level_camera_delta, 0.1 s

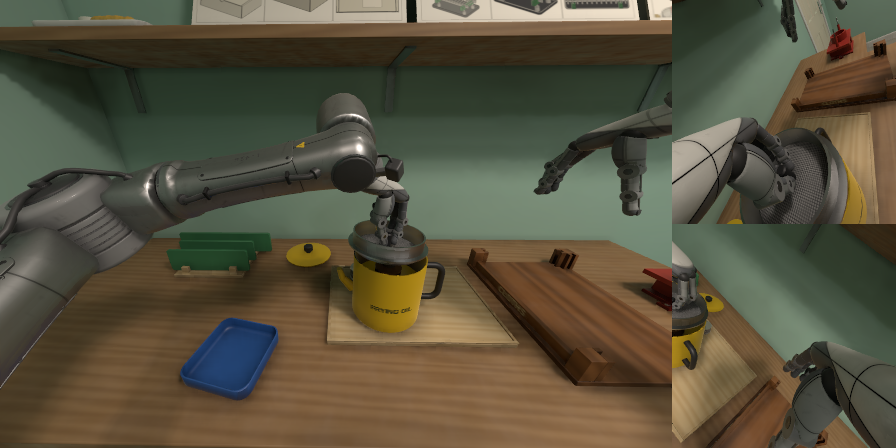R 432 119 381, 0 100 0, -24 0 97, 104, tips 9 -10 133, 25 112 135, 7 113 135, -11 113 131. L 101 214 402, 0 100 0, -73 0 -68, 5, tips 17 -42 133, 26 -65 135, 6 -62 134, -11 -44 63. Base. Head -14 24. Camera 410, 0 41 91, 100 0 0

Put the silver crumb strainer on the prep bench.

R499499500500500500500 L460481510500506500495t502479490i497514495m500511495r500500498 E499501
